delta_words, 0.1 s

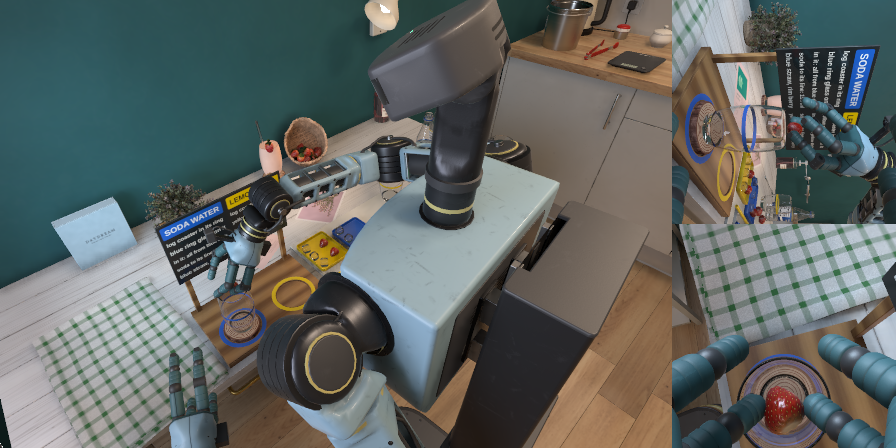R -263 645 564, -54 80 -26, -44 0 90, 37, tips 19 -27 131, 19 27 131, -19 19 128, -19 -18 128. L -271 657 352, -29 7 96, 3 -100 8, 112, tips 19 66 131, 19 -66 131, -19 -66 131, -19 66 131. Base. Camera 823, -3 65 76, 100 4 0

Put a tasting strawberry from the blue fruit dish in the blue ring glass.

R right 5 up 15 away 4 open 1t500499500i500500500m500504501r500496501 L right 0 tipaway 0 B500500500
